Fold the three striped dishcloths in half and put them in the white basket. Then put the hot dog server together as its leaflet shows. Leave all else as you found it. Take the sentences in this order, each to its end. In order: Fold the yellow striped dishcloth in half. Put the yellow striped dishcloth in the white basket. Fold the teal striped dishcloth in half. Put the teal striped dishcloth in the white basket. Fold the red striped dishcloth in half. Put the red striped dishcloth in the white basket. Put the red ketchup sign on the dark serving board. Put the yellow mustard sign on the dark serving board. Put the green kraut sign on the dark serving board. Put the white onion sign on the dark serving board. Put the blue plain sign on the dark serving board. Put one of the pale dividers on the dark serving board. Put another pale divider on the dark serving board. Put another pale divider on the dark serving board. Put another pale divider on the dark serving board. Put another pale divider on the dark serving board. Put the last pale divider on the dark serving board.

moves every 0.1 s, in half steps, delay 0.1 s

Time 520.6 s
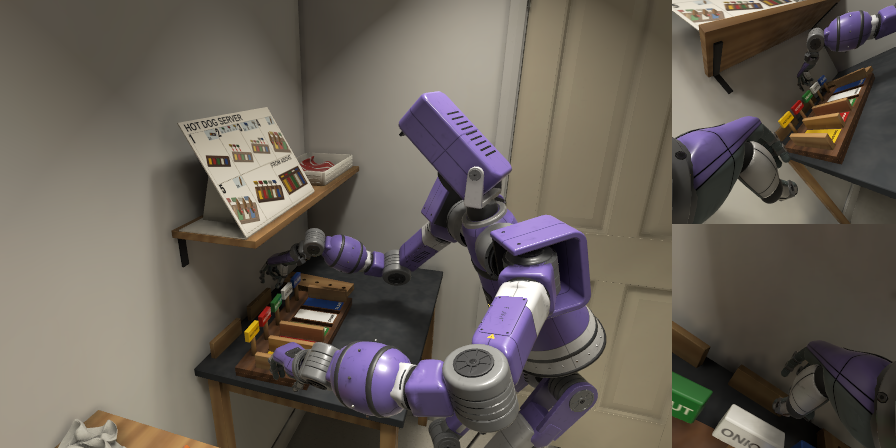C519 R443668575478597509410476536012t515535625i521587625m505536597r492525584e546653571 L469664451481594529553535423028t514475625i521432625m504432625r487431622e548608377

Rm500496494
Rm500496494r500500497
Rr500501497
Rm500496494
Rr500501498
Rm500496494r500501498
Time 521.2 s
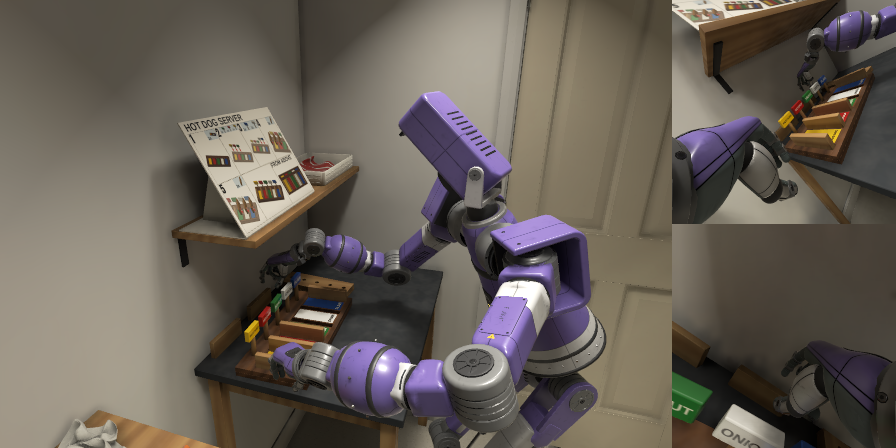C519 R443668575478597509410476536009t515537625i521587625m505535594r492525576e546653571 L469664451481594529553535423028t514475625i521432625m504432625r487431622e548608377

Rr500501497
R497504500499500498500m501496494
R494506499r500501498
R494508499500500497500m501497494r500501498
R494510502499500496500r500501498
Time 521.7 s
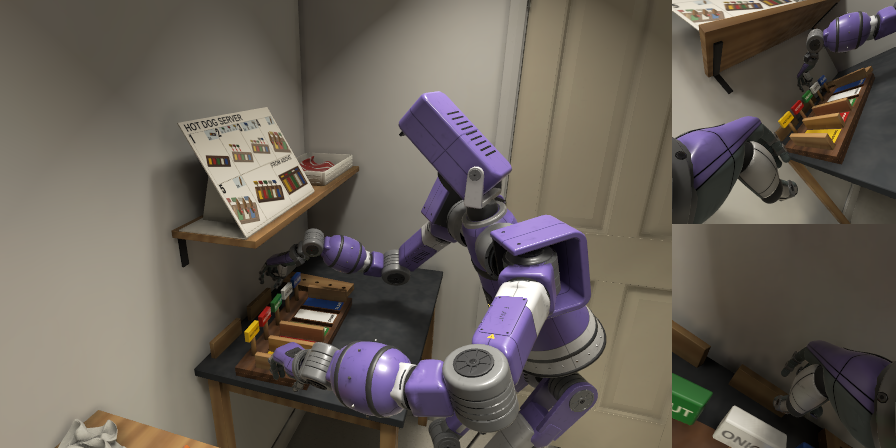C519 R443669575479597508409477536008t516538625i521587625m505535594r492526573e545653571 L469664451481594529553535423028t514475625i521432625m504432625r487431622e548608377

R494510502r500501498
R493510500499500498500m500497494r500501498
R493510500500500497500r500501498
R493508500500500497500r500501498
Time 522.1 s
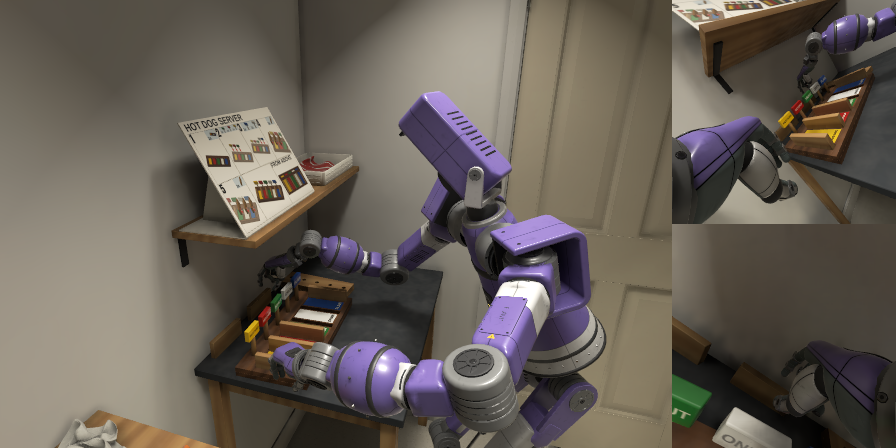C519 R441671576481598508409480536008t516538624i521587625m505535592r492528570e544652570 L469664451481594529553535423028t514475625i521432625m504432625r487431622e548608377

R493508500499500498500m500497494r500501498
R493510500499500498500r500501498
R494510502499500498500m500497494r500501498
R494510502499500498500m501497494r500501498
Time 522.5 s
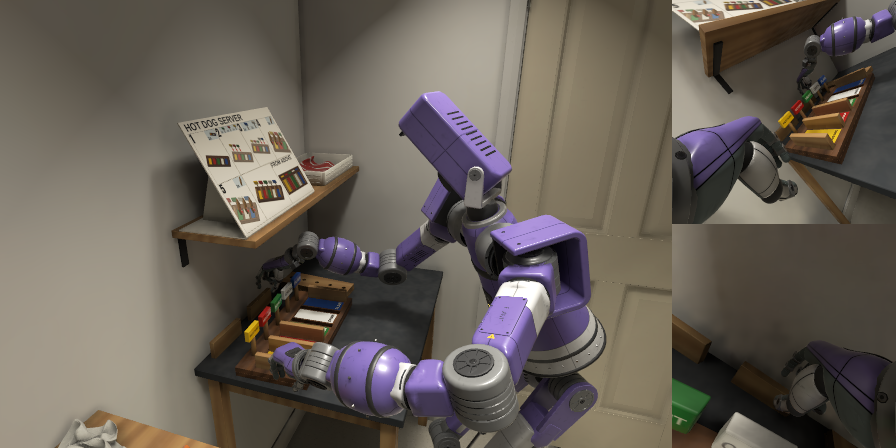C519 R440673576483598507409481536007t516539624i521587625m505534591r492529568e542652569 L469664451481594529553535423028t514475625i521432625m504432625r487431622e548608377

R494508502499500498500r499501498
R494508502m500497494r499501498
R493508500m500497494r500502498
R493510500
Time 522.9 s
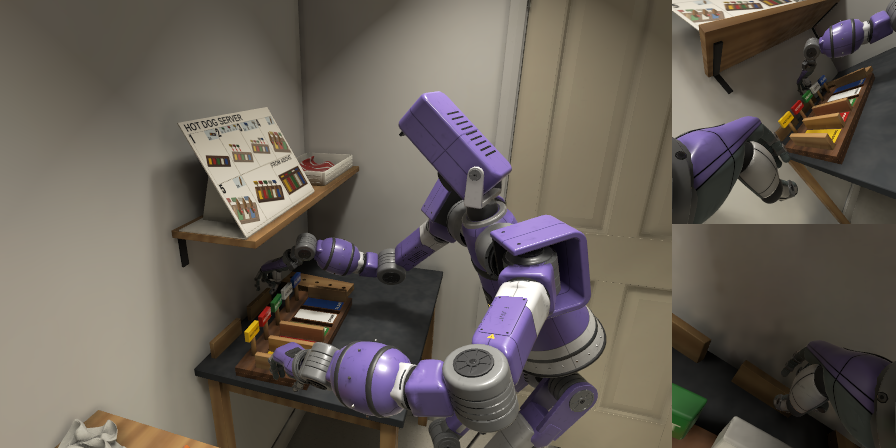C519 R438675576483598506408482536006t515539624i521587625m505533589r491531565e541651569 L469664451481594529553535423028t514475625i521432625m504432625r487431622e548608377

R492510503m501497494r500502498
R492508503
R494508502499500498500m501497494r499502498
R494508502
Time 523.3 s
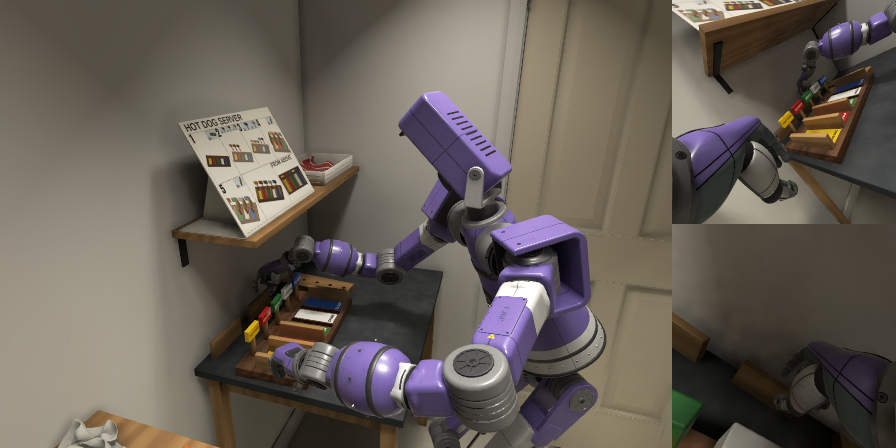C519 R437677576484599506408483536006t516539624i521587625m505533588r491533563e540651568 L469664451481594529553535423028t514475625i521432625m504432625r487431622e548608377

R492508503r500502498
R492508503m500497494
R495506504r500502499
R497504502r500502499
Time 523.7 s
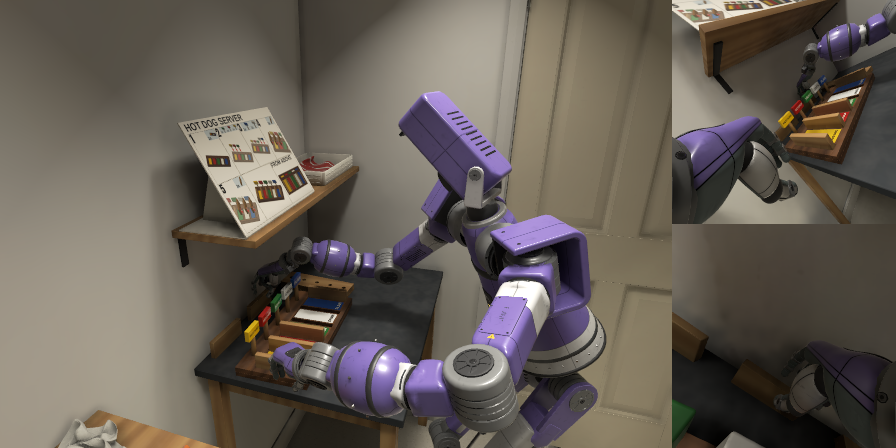C519 R435679577484599506408483536006t516539624i521587625m505532587r491535561e539650568 L469664451481594529553535423028t514475625i521432625m504432625r487431622e548608377

Rm501497494r500502499
Rr500502498
Rm501498494
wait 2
R500502500m500498494
hold
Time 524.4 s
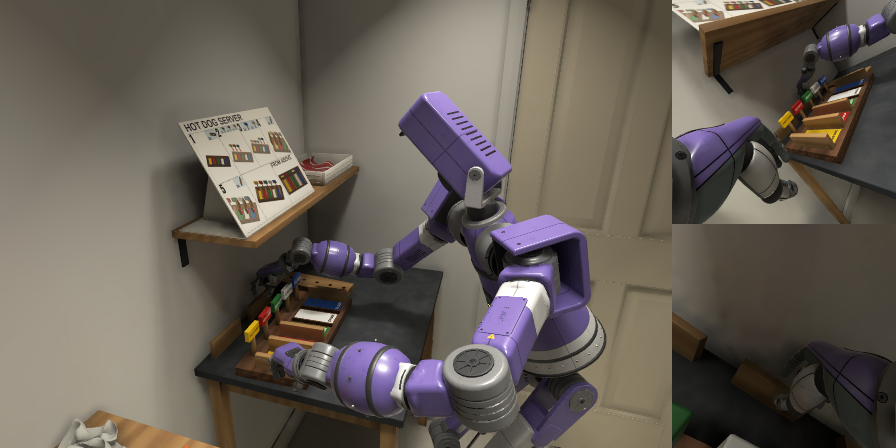C519 R435679577484599506408483536005t516540624i521587625m505532585r490538558e539650567 L469664451481594529553535423028t514475625i521432625m504432625r487431622e548608377

R500504500m500498494
R500508500m501498494
R500510500m501498494
R500508500m501498494
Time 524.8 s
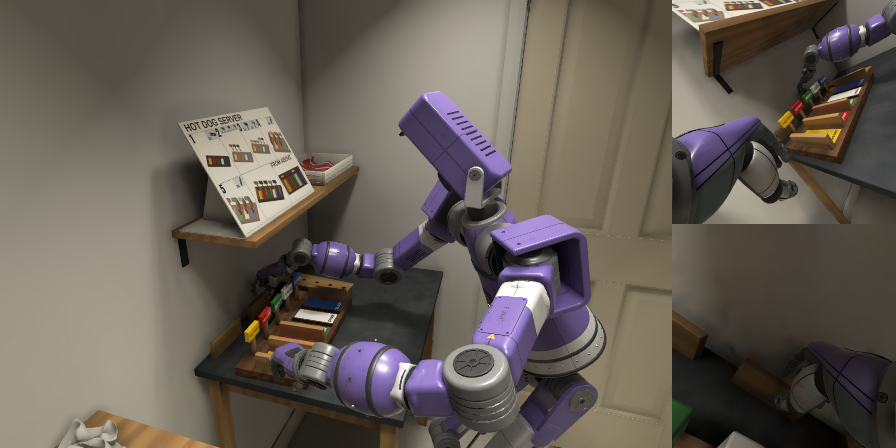C519 R435680577484599506408483536005t515540624i521587625m505532582r490538558e539651567 L469664451481594529553535423028t514475625i521432625m504432625r487431622e548608377

R500508500
R500510500501498502500
R500510500m500499494
R500508500m500499495
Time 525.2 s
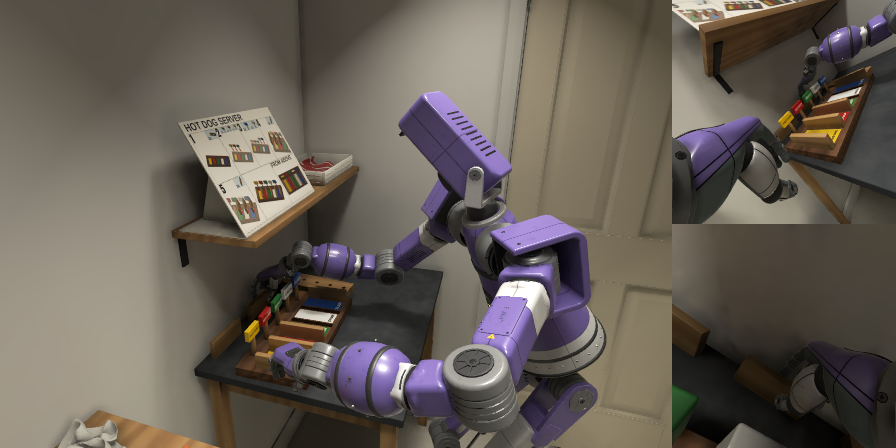C519 R435682577484598506408483535004t515540624i521587625m505531580r490538558e540651567 L469664451481594529553535423028t514475625i521432625m504432625r487431622e548608377

R500508500m501499495
R500510500m501500496
R500510500
R500508500m500500496
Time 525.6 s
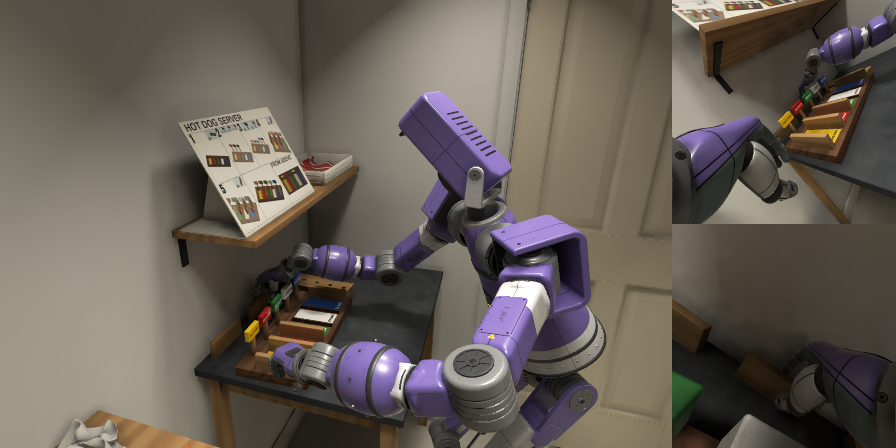C519 R435684577484598506408482535004t515541624i521587625m505532578r490538558e540651567 L469664451481594529553535423028t514475625i521432625m504432625r487431622e548608377

R500506500m500500496
hold
R500502500m501500496
Rm501500496
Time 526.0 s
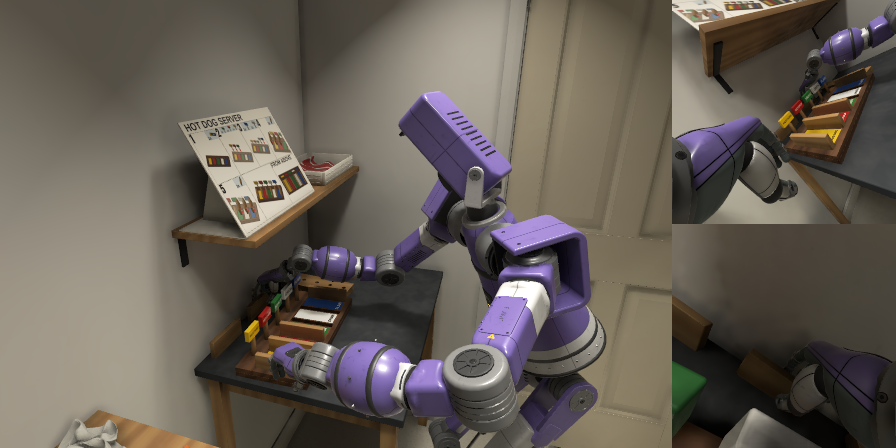C519 R435685577484598506408482535004t514541624i521587625m505533576r490538558e540652567 L469664451481594529553535423028t514475625i521432625m504432625r487431622e548608377

hold
Rm500500496
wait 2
Rt502511495m501500496
hold
Rt501509496m501500496
Rm500500496
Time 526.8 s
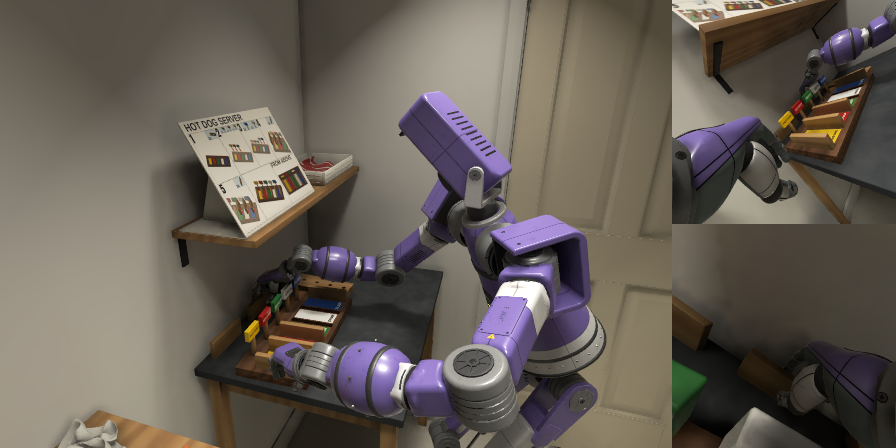C519 R435685577484598506408482535000t516549620i521587625m505534573r490538558e540652567 L469664451481594529553535423028t514475625i521432625m504432625r487431622e548608377

Rm500500496
Rm500501496
hold
Rm500501497
Rm500501497
hold
Rm500501498
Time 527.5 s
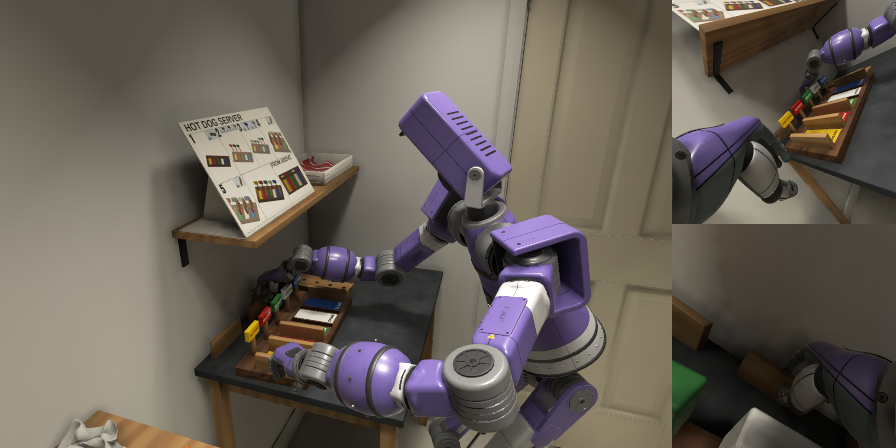C519 R435685577484598506408482535000t516552619i521587625m505537567r490538558e540652567 L469664451481594529553535423028t514475625i521432625m504432625r487431622e548608377

Rm500501498
Rt501507497i500493500m500502498
Ri501494501
Ri501495501m500502498
Rt501505497i500496501
Rt502507495i500494500
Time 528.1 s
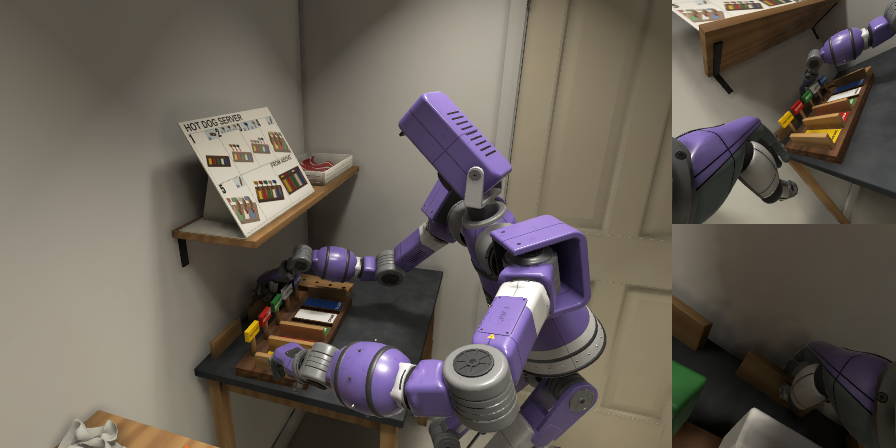C519 R435685577484598506408482535000t517556618i522583626m505540565r490538558e540652567 L469664451481594529553535423028t514475625i521432625m504432625r487431622e548608377

Rt503509494i500494500
Rt503509493
Rt503509494
Rt503508495
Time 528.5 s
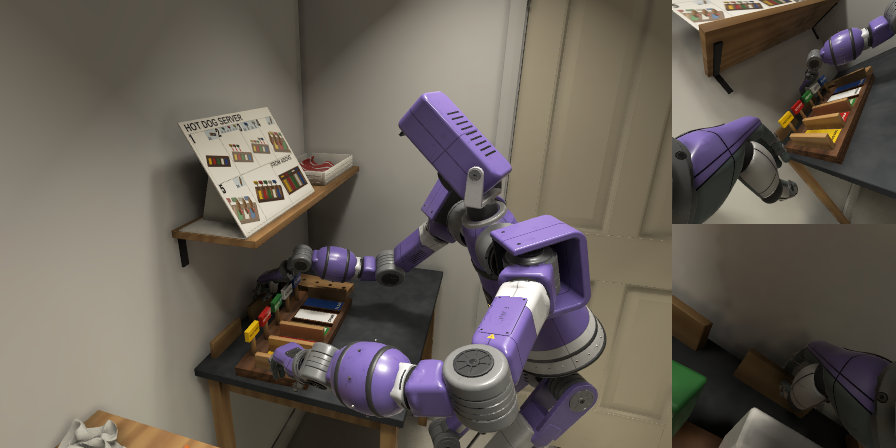C519 R435685577484598506408482535000t518559615i523583626m505541564r490538558e540652567 L469664451481594529553535423028t514475625i521432625m504432625r487431622e548608377

hold
hold
R502492499
R503484498
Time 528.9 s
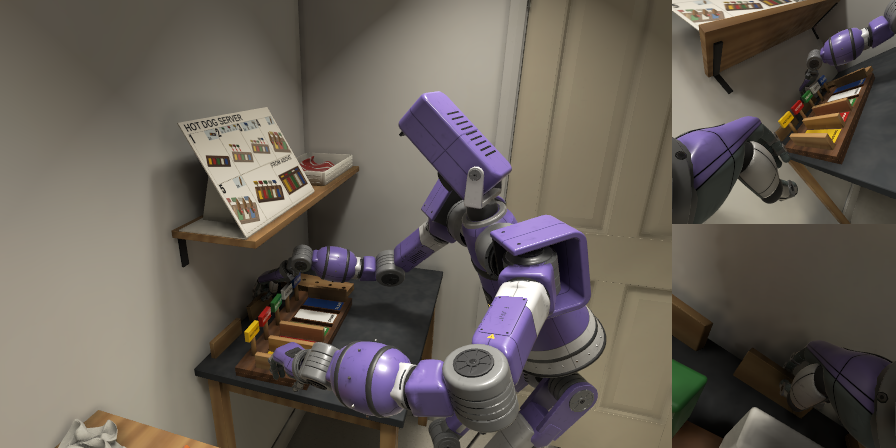C519 R435685577484598506408483535000t519559615i523584626m505541564r490538558e540652567 L469664451481594529553535423028t514475625i521432625m504432625r487431622e548608377

R506478498
R508474497
R508468497
R508466497
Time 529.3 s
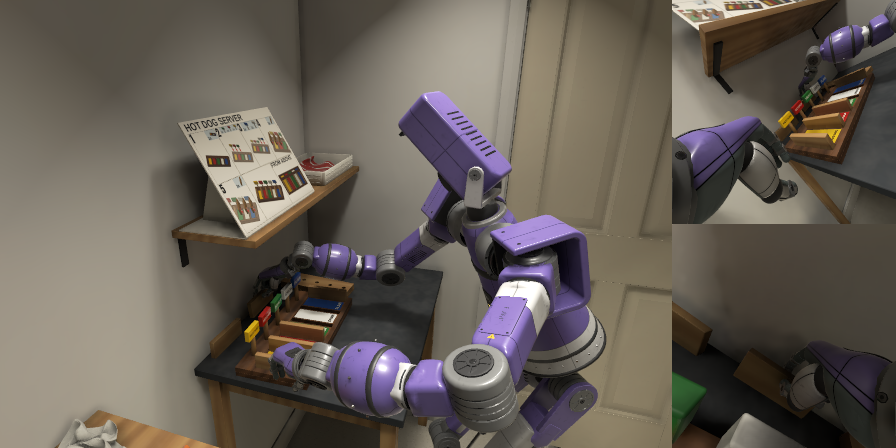C519 R436681577483598506408482535000t519559615i523584626m505541564r490538558e541652567 L469664451481594529553535423028t514475625i521432625m504432625r487431622e548608377

R510466497501500502500
R510466497504500505500
R513466498503500508500
R512466496503500508500
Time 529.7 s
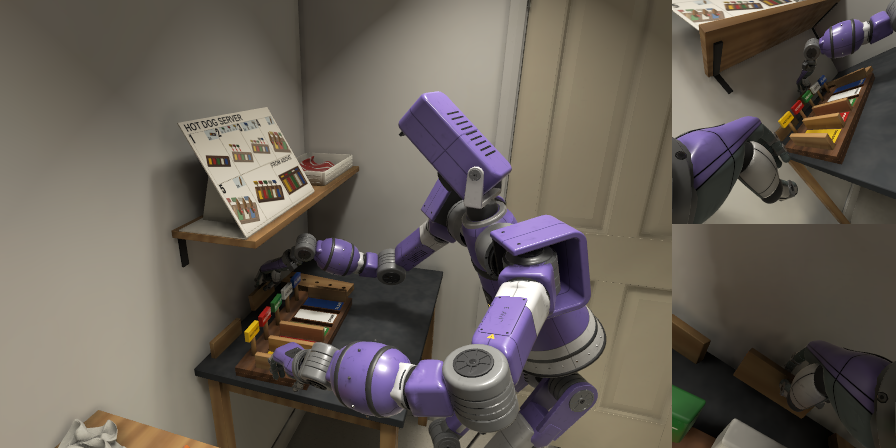C519 R439672576481598508409479535000t519559615i523584626m505541564r490538558e543652569 L469664451481594529553535423028t514475625i521432625m504432625r487431622e548608377

R512466496504500509500
R512468496504500512500
R513472498504500512500
R510476497503500510500e517504512
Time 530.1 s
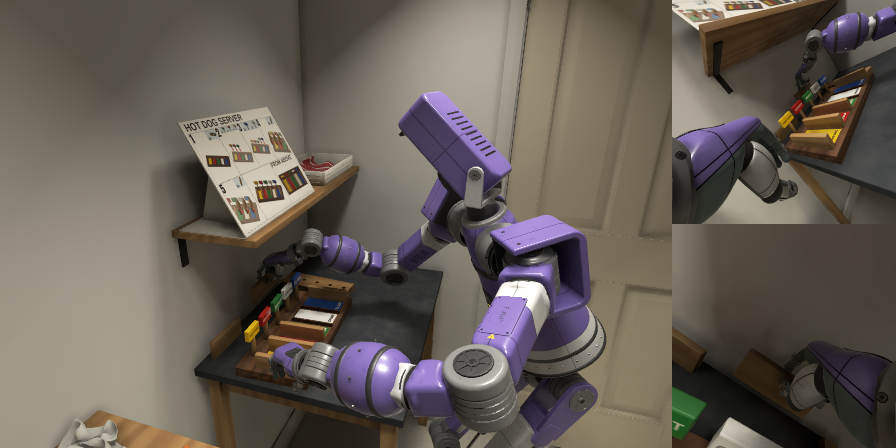C519 R441665575473596511411471534000t519559615i523584626m505541564r490538558e546654571 L469664451481594529553535423028t514475625i521432625m504432625r487431622e548608377

R506482498503500508500
R504488499502500506500
hold
hold
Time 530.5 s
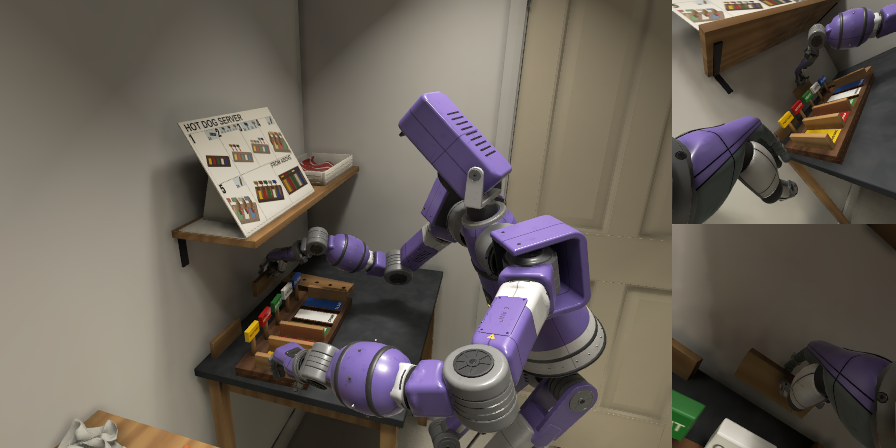C519 R442662575468594512412466534000t519559615i523584626m505541564r490538558e548654572 L469664451481594529553535423028t514475625i521432625m504432625r487431622e548608377

hold
R506490498502500503500
R515478496502500506500
R522466496502498509500
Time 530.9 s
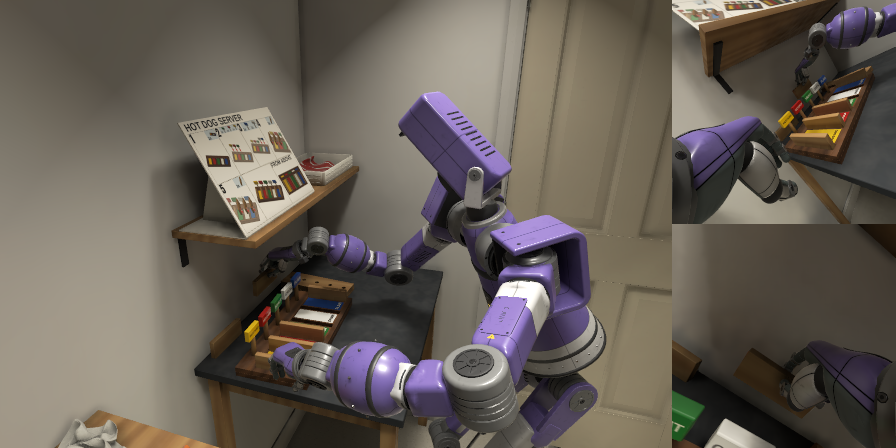C519 R443661575467594513413465533000t519559615i523584626m505541564r490538558e549654572 L469664451481594529553535423028t514475625i521432625m504432625r487431622e548608377

R526460495503498510500
R531462495504496509500
R532470493503494508500
R532478496502492503500
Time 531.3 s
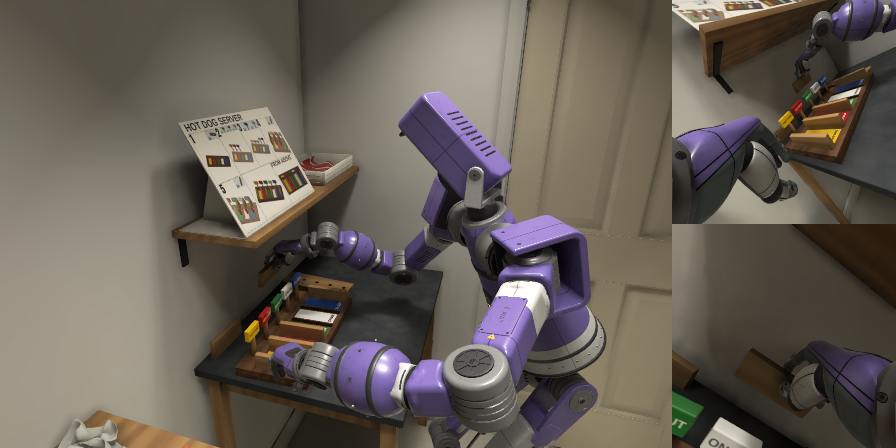C519 R449652574460590514415457530000t519559615i523584626m505541564r490538558e555655575 L469664451481594529553535423028t514475625i521432625m504432625r487431622e548608377

R533488498501488502500
R535494497500484500500
R536494498500480497500
R536494498500478497500
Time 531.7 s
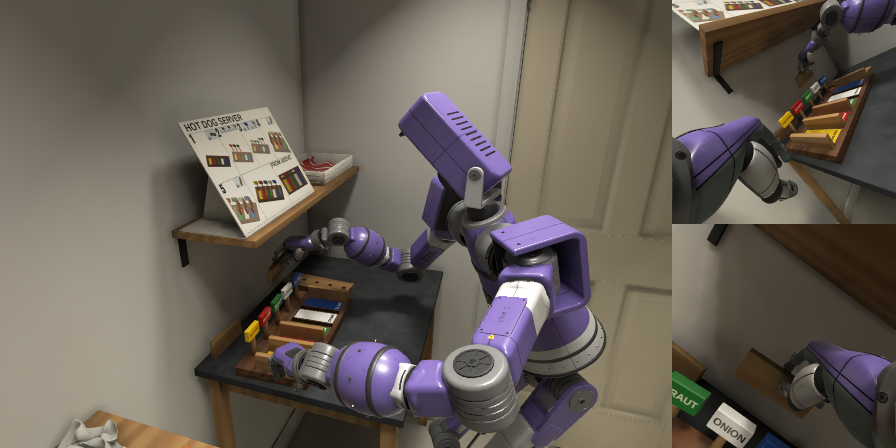C519 R455650573457590512413456523000t519559615i523584626m505541564r490538558e560655579 L469664451481594529553535423028t514475625i521432625m504432625r487431622e548608377

R536496498499476498500
R534496499498474497500
R530496500498474497500
R527498500499474498500
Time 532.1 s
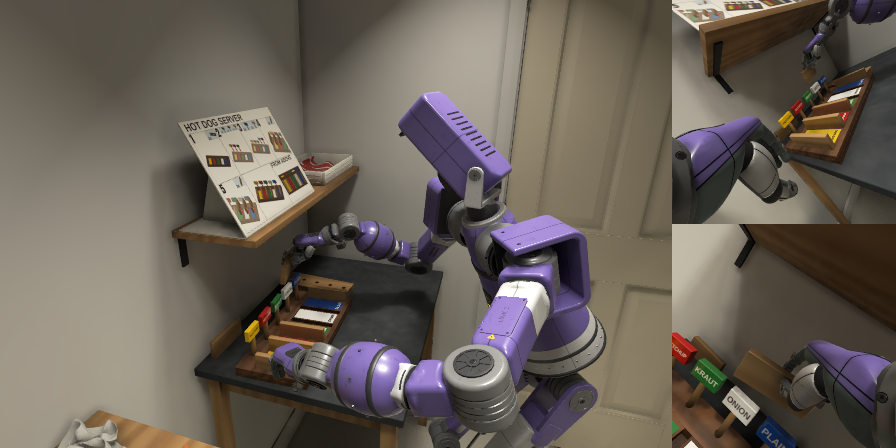C519 R463649572458591504410458507000t519559615i523584626m505541564r490538558e569651587 L469664451481594529553535423028t514475625i521432625m504432625r487431622e548608377

R526498498500476497500
R524498499500478497500
R523500501500478497500
R523502501500478497500
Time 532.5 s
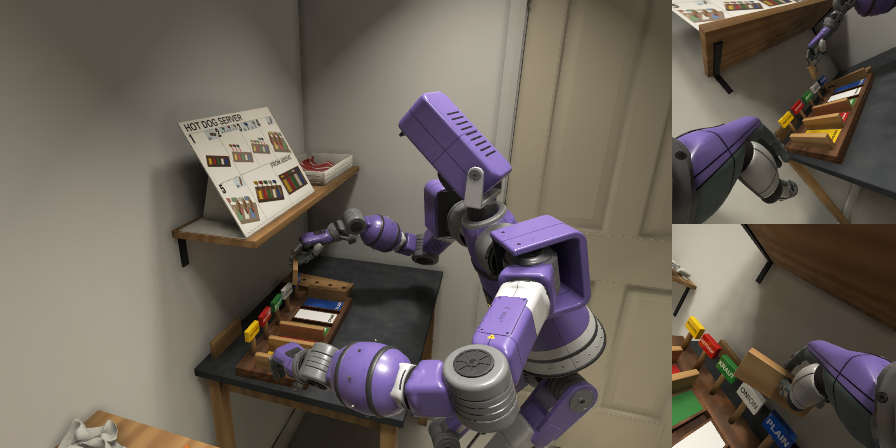C519 R469648572459591496409459490000t519559615i523584626m505541564r490538558e576646593 L469664451481594529553535423028t514475625i521432625m504432625r487431622e548608377

R522500499499478498500
R522500499500478497500
R522502499500478497500
R522502499500478497500
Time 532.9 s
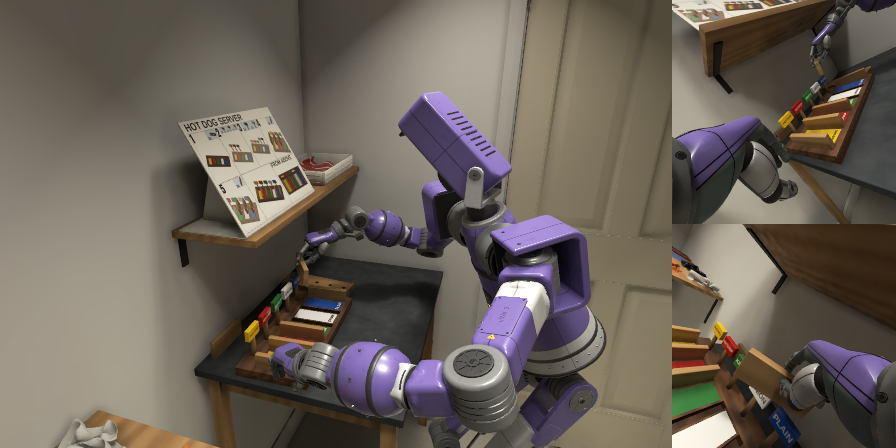C519 R474649571462592490411461475000t519559615i523584626m505541564r490538558e580642598 L469664451481594529553535423028t514475625i521432625m504432625r487431622e548608377

R519502499500478497500
R517502500500478497500
R517504500500478497500
R517504500500478497500
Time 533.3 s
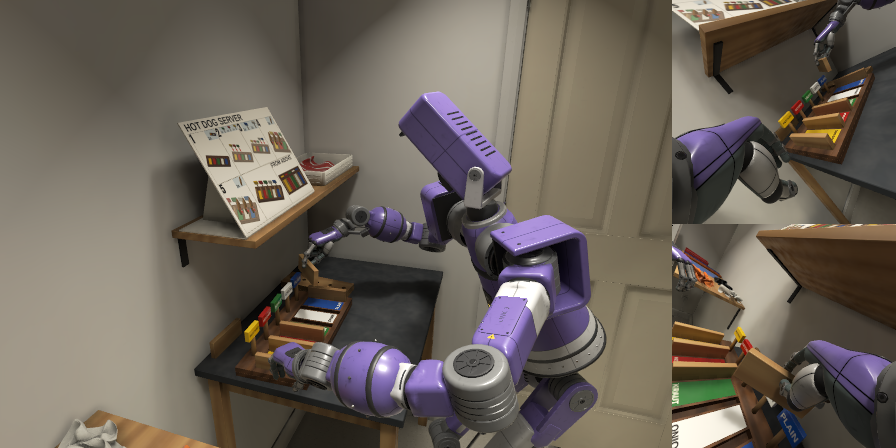C519 R479649571467593484417463458000t519560615i523584626m505541564r490538558e583638600 L469664451481594529553535423028t514475625i521432625m504432625r487431622e548608377

R514502499500478497500
R512504499502478496500
R510504500502478496500
R510506500500478497500
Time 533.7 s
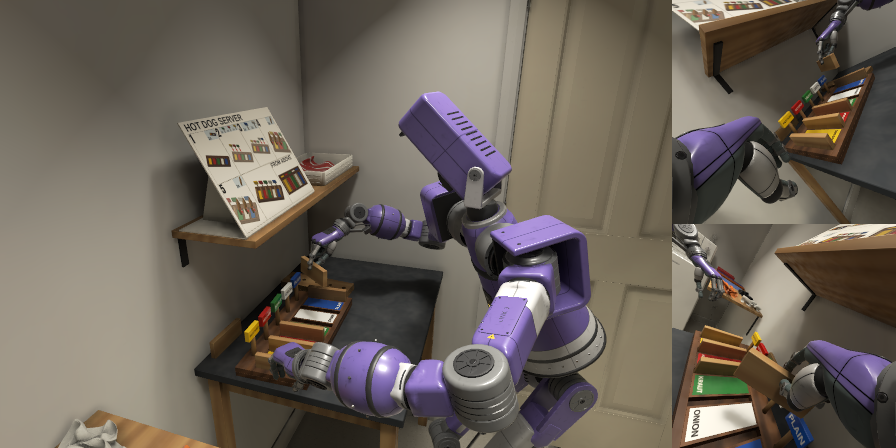C519 R482650571471594480423465446000t519560615i523584626m505541564r490538558e582636602 L469664451481594529553535423028t514475625i521432625m504432625r487431622e548608377

R508506501502478499500
R504504502502478499500
R501506502500478497500
R501510502502478496500
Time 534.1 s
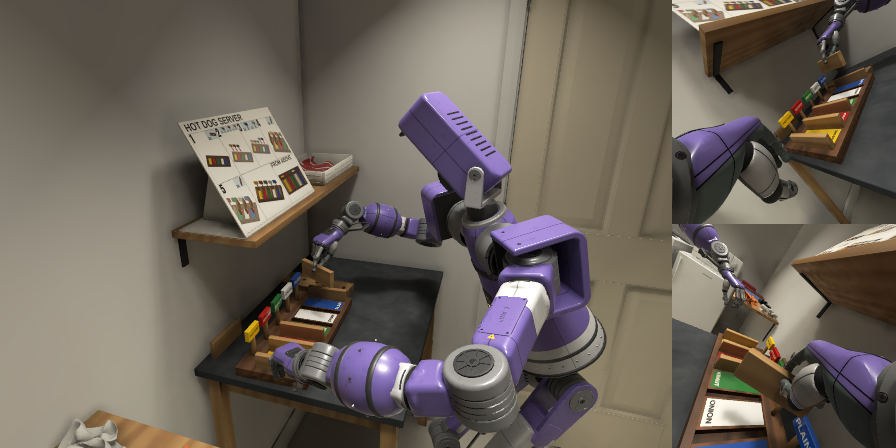C519 R484651571476594477433467433000t519560615i523584626m505541564r490538558e580635603 L469664451481594529553535423028t514475625i521432625m504432625r487431622e548608377

R500512503503476498500
R498516501503476498500
R498522501503476498500
R498526501503474498500
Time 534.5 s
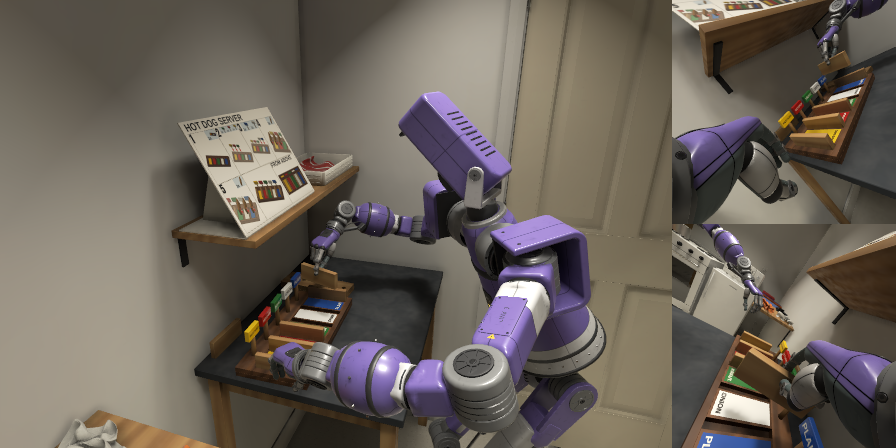C519 R484654571483595475445469422000t519560615i523584626m505541564r490538558e574633603 L469664451481594529553535423028t514475625i521432625m504432625r487431622e548608377

R498528501503476498500
R497530502503478500500
R498534501502482499500
R498538501502486499500
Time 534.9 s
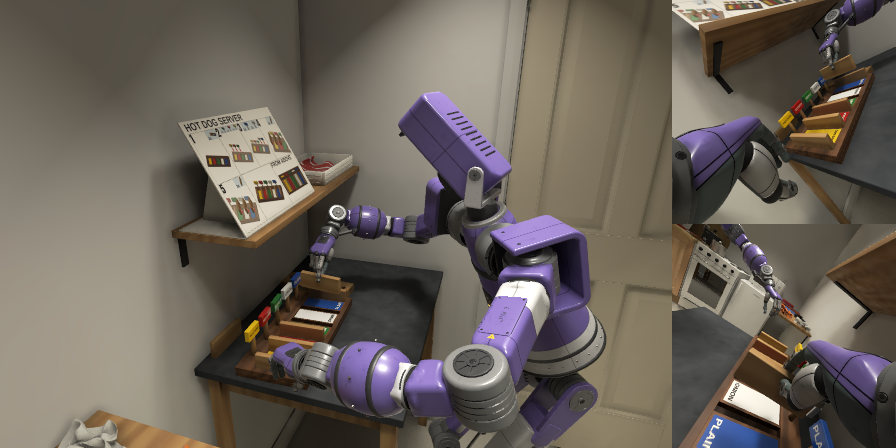C519 R484661571489596474462472412000t519560615i523584626m505541564r490538558e567633602 L469664451481594529553535423028t514475625i521432625m504432625r487431622e548608377

R497540502502490499500
R495540504500492500500
R494536502
R496528501501498502500
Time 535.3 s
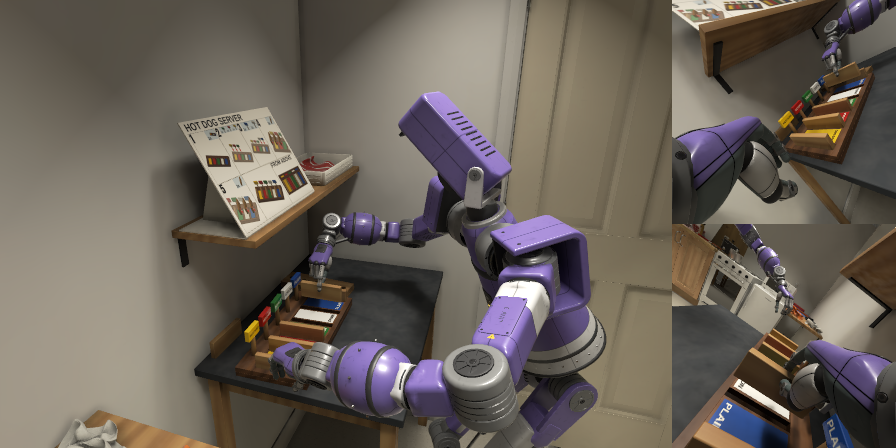C519 R483669572491596474468472409000t519560615i523584626m505541564r490538558e564635600 L469664451481594529553535423028t514475625i521432625m504432625r487431622e548608377

R497520500
R500510500500498500500
hold
hold
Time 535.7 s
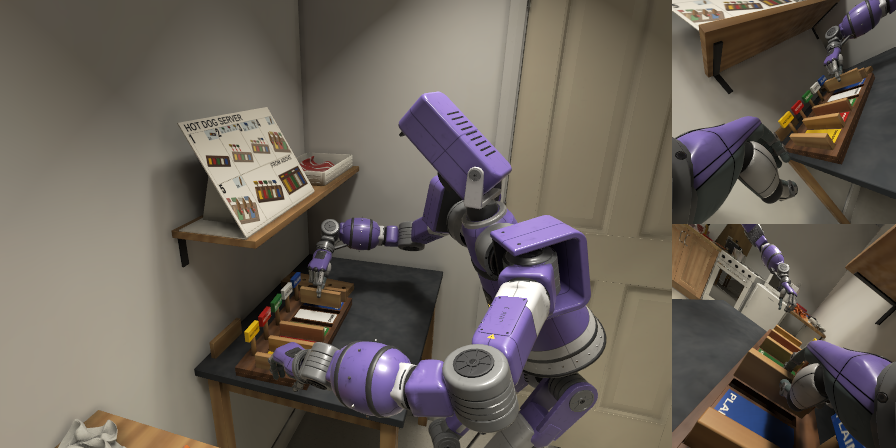C519 R483674572491596474470472409000t519560615i523584626m505541564r490538558e563637598 L469664451481594529553535423028t514475625i521432625m504432625r487431622e548608377

hold
R498500501
R498502501
R498504501
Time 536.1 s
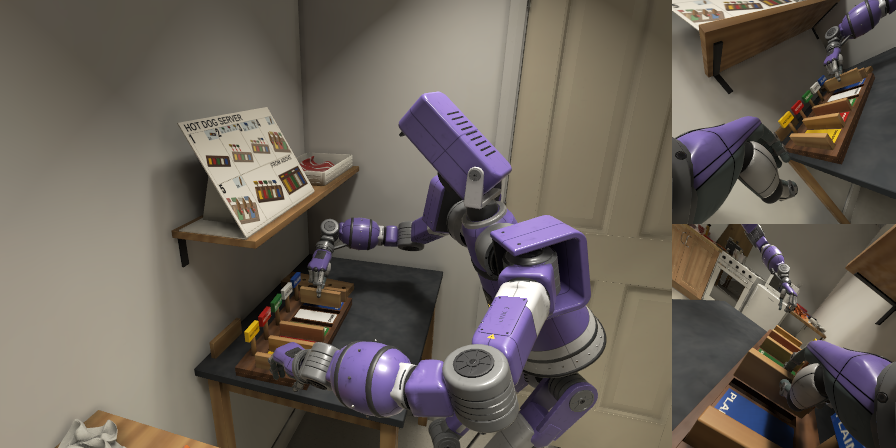C519 R482674572491596474470472409000t519560615i523584626m505541564r490538558e563637598 L469664451481594529553535423028t514475625i521432625m504432625r487431622e548608377

R498504501497500500500
R498504501
R498506501
R497508500498500501500
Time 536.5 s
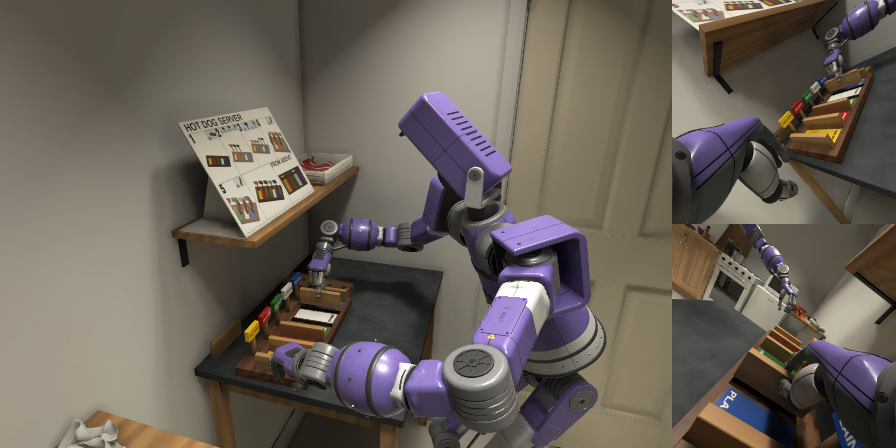C519 R482675572491596473470471409000t519560615i523584626m505541564r490538558e562637597 L469664451481594529553535423028t514475625i521432625m504432625r487431622e548608377

R497508500
R498506501497498500500
R498506501
R500506500
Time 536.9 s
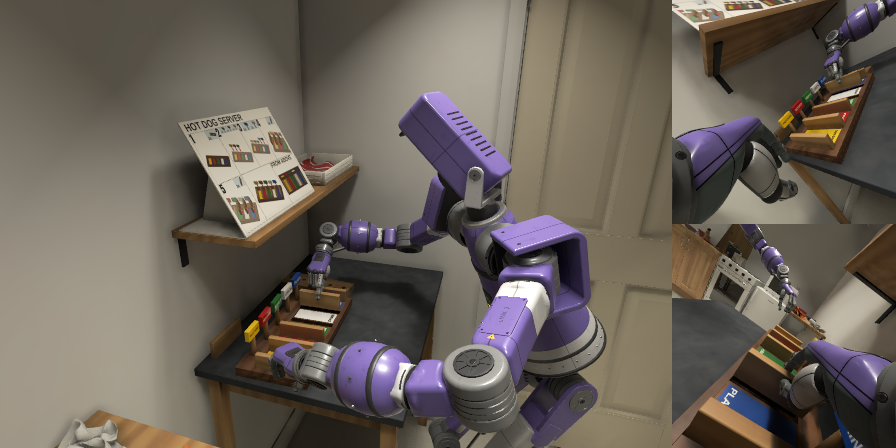C519 R482677572492595471470470409000t519560615i523584626m505541564r490538558e561638597 L469664451481594529553535423028t514475625i521432625m504432625r487431622e548608377

R500506500
R500506500
R498508501
R500508500
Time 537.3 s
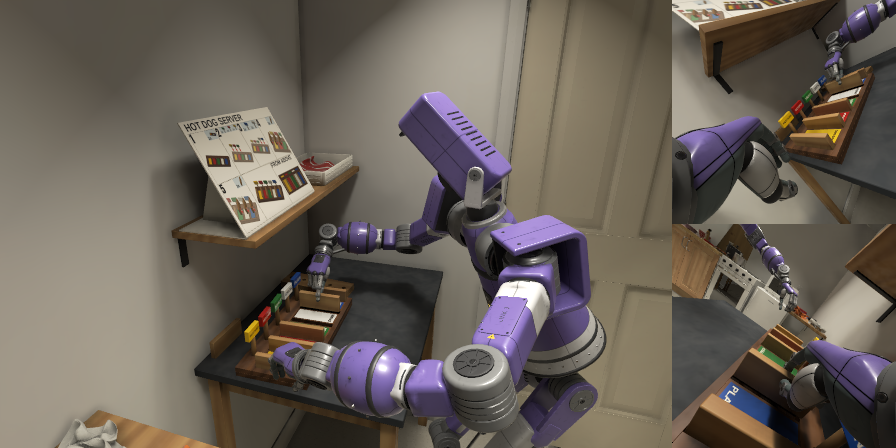C519 R482678572492595471470470409000t519560615i523584626m505541564r490538558e561639596 L469664451481594529553535423028t514475625i521432625m504432625r487431622e548608377

R500506500
R500506500
R500506500
R500506500
